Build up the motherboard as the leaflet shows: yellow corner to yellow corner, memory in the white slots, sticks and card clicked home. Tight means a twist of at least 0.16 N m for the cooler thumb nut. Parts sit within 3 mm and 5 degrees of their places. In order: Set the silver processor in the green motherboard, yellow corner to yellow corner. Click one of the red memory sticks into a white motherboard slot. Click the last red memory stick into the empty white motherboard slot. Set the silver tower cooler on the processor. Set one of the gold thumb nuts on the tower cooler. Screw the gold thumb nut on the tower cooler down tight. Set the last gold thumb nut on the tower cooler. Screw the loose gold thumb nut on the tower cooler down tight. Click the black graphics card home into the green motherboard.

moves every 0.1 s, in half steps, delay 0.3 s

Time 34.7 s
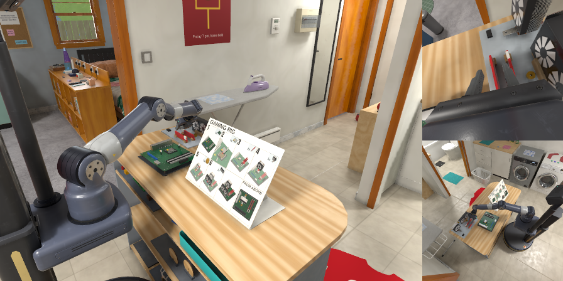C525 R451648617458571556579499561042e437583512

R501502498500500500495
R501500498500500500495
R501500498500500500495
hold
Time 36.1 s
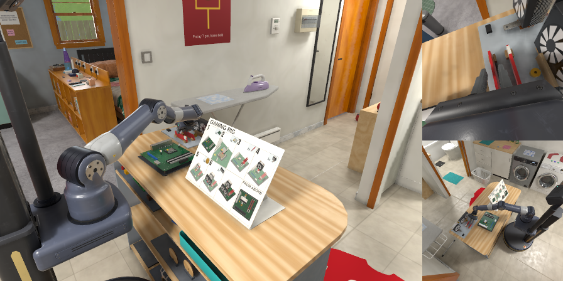C525 R451655617456570556579500561027e438586513

hold
hold
R499500497501500498474
hold
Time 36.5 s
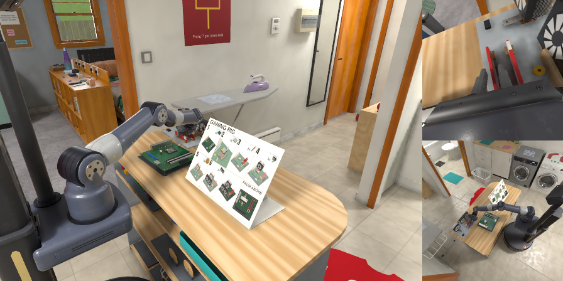C525 R451658616456570557579501561027e438589513

R498500499500500500500
R500502500
hold
hold
hold
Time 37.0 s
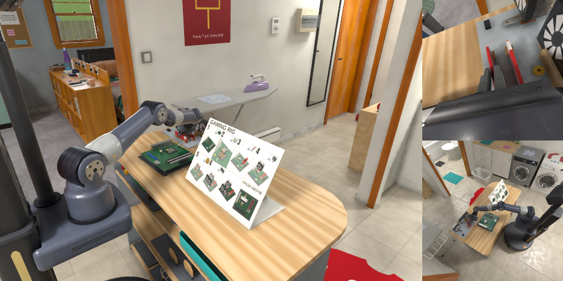C525 R451658616457570557579500561007e438588513

hold
R499490497
R500474496500502500500
R499450491499510502500
R500436483500518506500
R502442468497524507500
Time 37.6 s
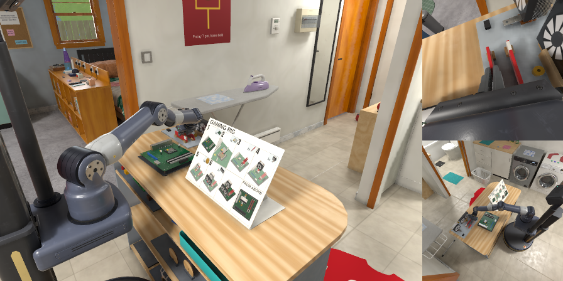C525 R451658616457570557579500561006e438588513

R503464456494530510500
R501480451492532510500
R501492451492534510500
R502498453493534508500
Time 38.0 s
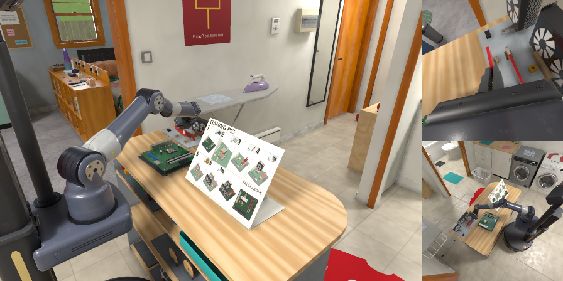C525 R451646613461569561586504551006e436572509

R502500453493534506500
R504502454494534504500
R504502454497534503500
R504502454497536503500
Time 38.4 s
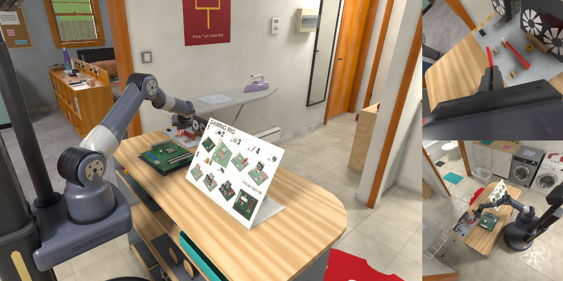C525 R452643603473570566596512527006e433556501

R504502454496536500500
R504502454496534498500
R504502452498534499500
R505502450498534499500
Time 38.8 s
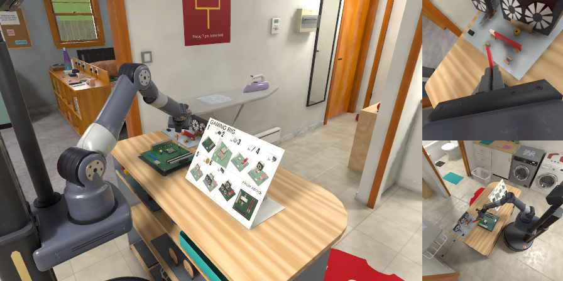C525 R452643594486571569599515504006e428546495

R505500450497536497500
R505500450498536495500
R505502446499534493500
R505504439499534493500
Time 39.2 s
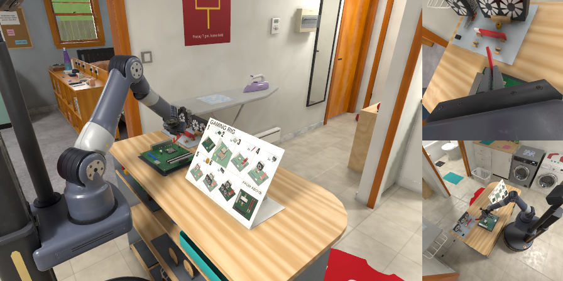C525 R454643583507573568596515475006e423538490

R503504439499534493500
R505502435499534491500
R505504429499534491500
R503510428497532490500
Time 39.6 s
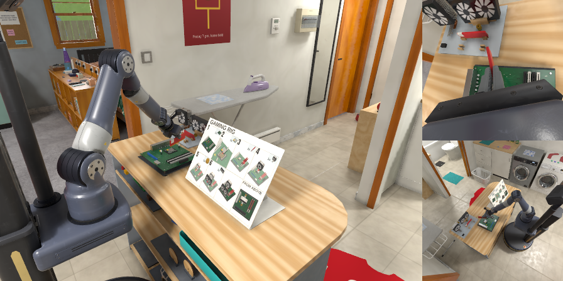C525 R455642573526573564587511453006e417533486

R502516436495526491500
R502524458493518495500
R501528481494508498500
R500520494
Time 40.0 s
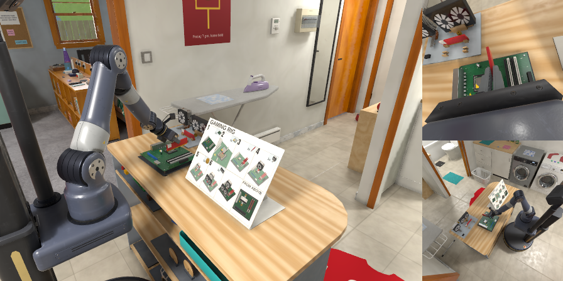C525 R456643557547570553571505430006e413530482

hold
hold
hold
hold
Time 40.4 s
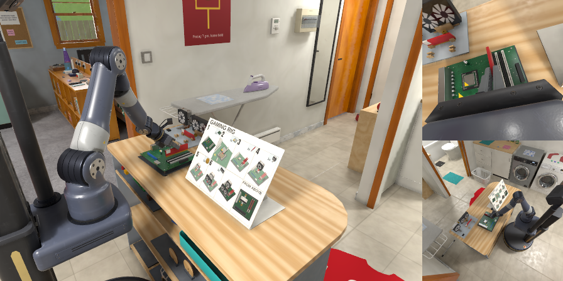C525 R456647551553571547566500424006e412531485

hold
hold
R502502501500502500500
hold
R500502500
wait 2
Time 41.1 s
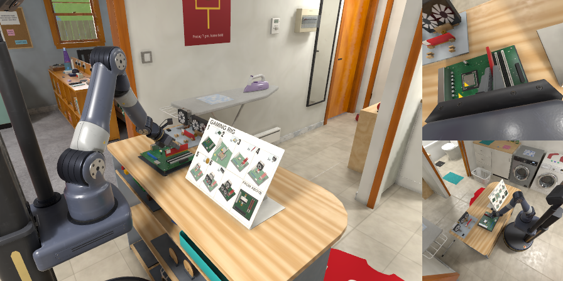C525 R456647551554571546565500424006e412531485

R507504494
R514504486500498500500
R521506480
R524508477501498498500
R523510479
R519510484
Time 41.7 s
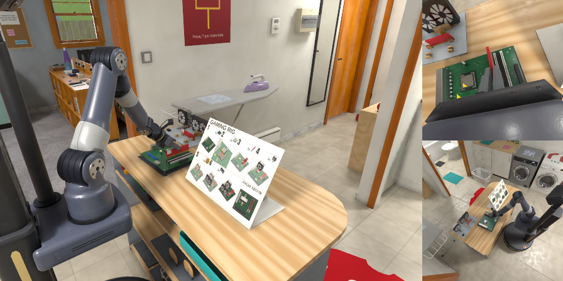C525 R458648550553571546565500424006e413531485

R510510491498500499500
R504510495
R501508498
R500508500
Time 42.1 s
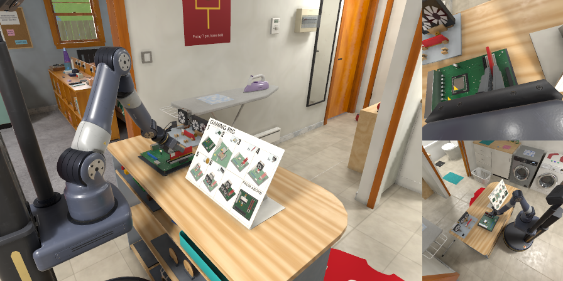C525 R462649546553570547566500425006e416532484

R498512499
R498514499
R499516497
R499520497
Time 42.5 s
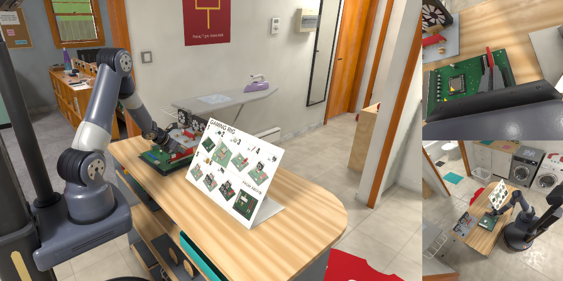C525 R463650546554570547566499425006e417532485

hold
hold
R501506498
R500494500
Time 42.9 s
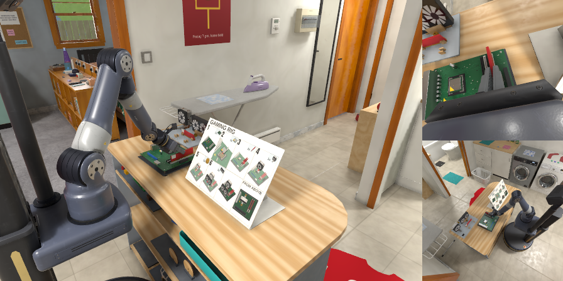C525 R463651546555568548566499425006e417533486

R498484499
R498476499
R501484498
hold
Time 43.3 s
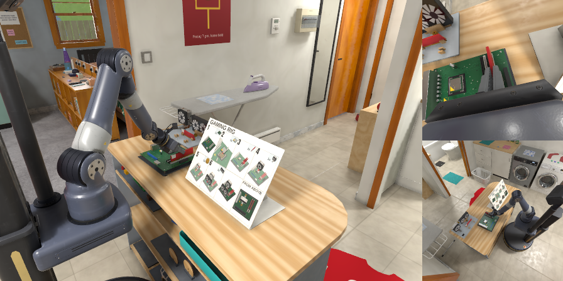C525 R463650546554570547566499425006e417532485

R500500500
hold
hold
hold
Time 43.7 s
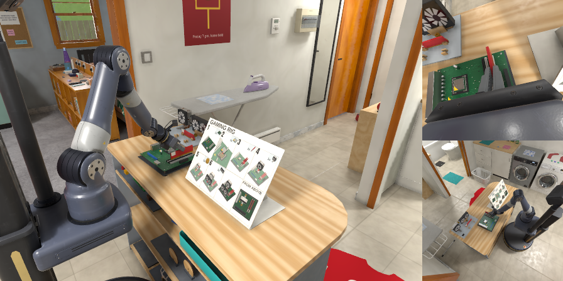C525 R463647546554570546566499425006e416530482

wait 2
R501504498
R500508496
R500512496503500499500
R501514498
R501514498
R501510498
